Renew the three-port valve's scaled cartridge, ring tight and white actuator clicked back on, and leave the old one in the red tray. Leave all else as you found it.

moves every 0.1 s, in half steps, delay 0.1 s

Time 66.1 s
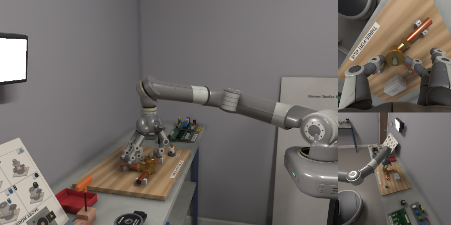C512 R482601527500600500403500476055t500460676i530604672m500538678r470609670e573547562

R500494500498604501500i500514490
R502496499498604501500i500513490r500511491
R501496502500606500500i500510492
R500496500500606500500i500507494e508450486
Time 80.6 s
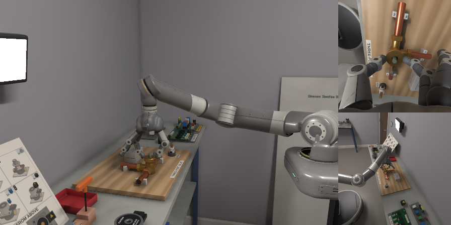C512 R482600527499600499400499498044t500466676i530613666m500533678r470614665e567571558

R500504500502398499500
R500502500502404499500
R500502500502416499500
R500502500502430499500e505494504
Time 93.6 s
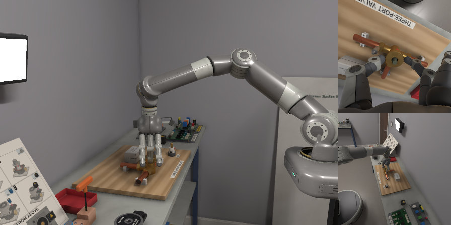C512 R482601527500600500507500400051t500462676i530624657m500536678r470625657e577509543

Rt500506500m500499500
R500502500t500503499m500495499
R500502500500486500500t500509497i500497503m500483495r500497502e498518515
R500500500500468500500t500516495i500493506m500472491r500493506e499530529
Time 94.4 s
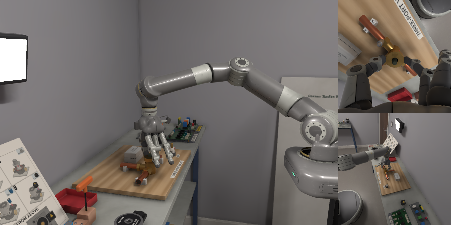C512 R482602527500600500567500426045t500465676i530615665m500533678r470615665e577520553

R500500500500392500500i500492505r500492505
R500500500500392500500i500492505m500470490r500492505e496550527
R500498500500392500500i500493504r500492505
R500500500500394500500i500493504r500492505e493550519
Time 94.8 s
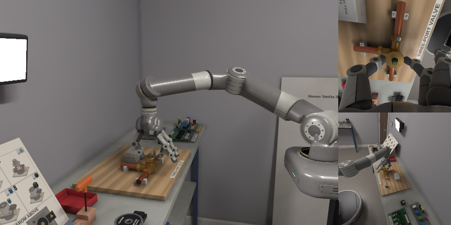C512 R482602527500600500600500501045t500465676i530606671m500533678r470606671e576530558

R502498499500394500500
R500498500500394500500i500494503r500496502e492552514
R500498500500408500500
R501500502500430500500e494534506
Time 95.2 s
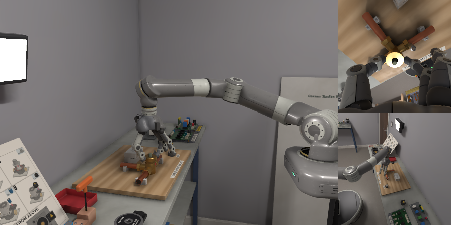C512 R482601527500600500570500571045t500465676i530599675m500533678r470599675e574541561

R501496502500460500500i500497501r500498500
R501494502500486500500
Ri500497501r500497501
R500496500i500498501r500497501
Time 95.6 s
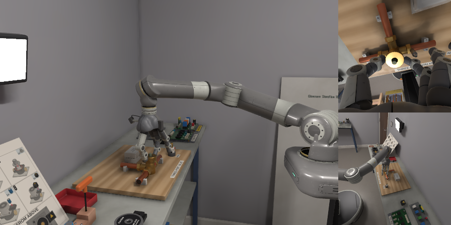C512 R482601527500600500555500583045t500465676i530596676m500533678r470597675e573544562

hold
hold
hold
R502484499
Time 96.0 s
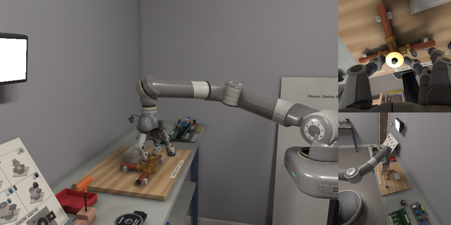C512 R482600527500600500556500583045t500465676i530595676m500533678r470595676e574543562

R502466499
R506456498e504476495
R515456498e510476501
R544474495e533480522
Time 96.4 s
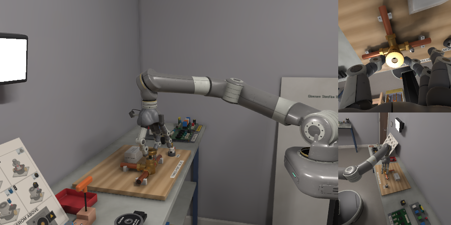C512 R483592527500600500556500583045t500465676i530595676m500533678r470595676e575538561

R571498493e552488541
R573534492500500500500e552510545
R557564492e539532539
R532582494e517548527
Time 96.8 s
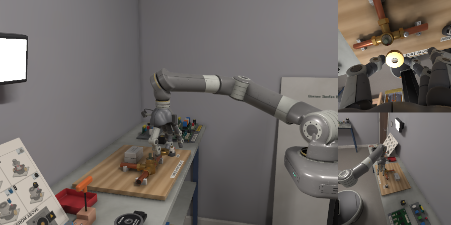C512 R496596526499600500556500583045t500465676i530595676m500533678r470595676e584538568

R511582498e504554517
R502566499e495546508
R500546500
R500528500
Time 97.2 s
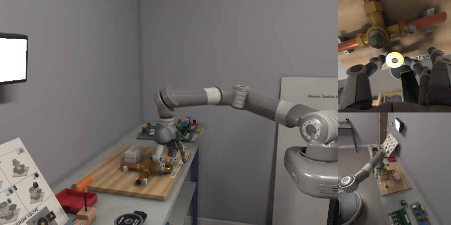C512 R499613525500600500556500583045t500465676i530595676m500533678r470595676e586549573

R500518500
R500508500
hold
hold
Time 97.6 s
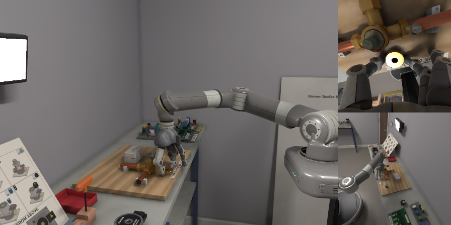C512 R499615525500600500556500583045t500465676i530595676m500533678r470595676e585551573

Rt500510498m500484496
R500502500t500499500m500499500
Rt500498500m500501500
R500500500t500497500m500503500
R500486500503500505500t500497500m500504500
R502472499508500509500
R500462496512500516500t500497500i500505497r500506498e511476502
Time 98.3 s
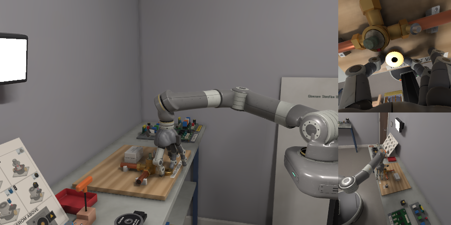C512 R499615525499600501556500583051t500462676i530595676m500536678r470595676e586550573

R496460493516500521500t500498500i500517491r500517491e515478505
R495462492517500523500i500523486m500501500r500520489e514476503
R494464490519500523500i500519488r500518489e509474499
R492466488522498527500i500514489r500515489e505476497
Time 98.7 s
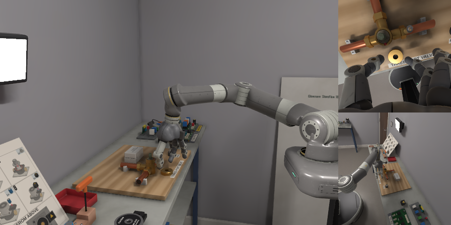C512 R498606524484598512556499583055t500460676i530608669m500538678r470608669e589545574

R492468488522498527500i500509493r500510492
R492470491521500525500i500506495
R492472491519500526500i500504497r500503497
R494472490518498524500r500502498e501484494
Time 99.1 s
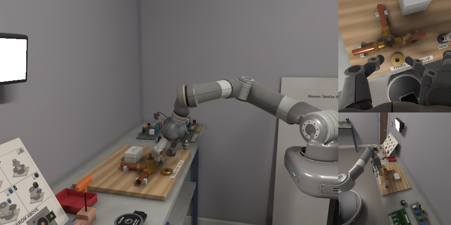C512 R496599522465590527556496583056t500459676i530623658m500538678r470623659e590538573

R495472492517498523500
R493480493513498518500r500504496
R497488495509500511500
R499494498
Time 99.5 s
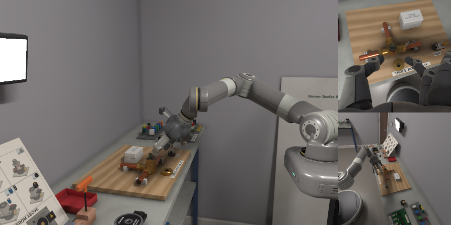C512 R494592520450578538556495583056t500459676i530625657m500538678r470622659e590534571

R500498500501500502500
hold
R500500500
hold
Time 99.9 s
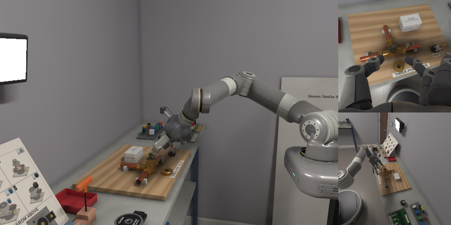C512 R494592520449577539556495583056t500459676i530625657m500538678r470622659e590533571

hold
R493506504503500505500t500505500m500496500r500502498
R484512508505500508500
R482516509505500508500m500496500e489526502
R482516509508498509500t500505500m500496500r500503497e490528504
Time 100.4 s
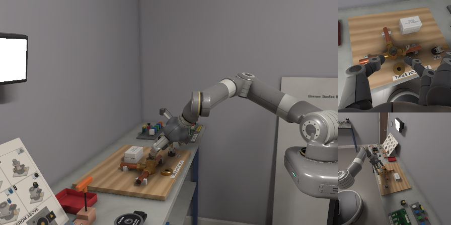C512 R491594522446573541556495583049t500463676i530625657m500535678r470621660e589536571

R483518511508498509500t500505500m500496500
R483516511506500510500m500496500
R484514508504500510500t500505500m500496500
R484514508505500508500t500505500m500496500
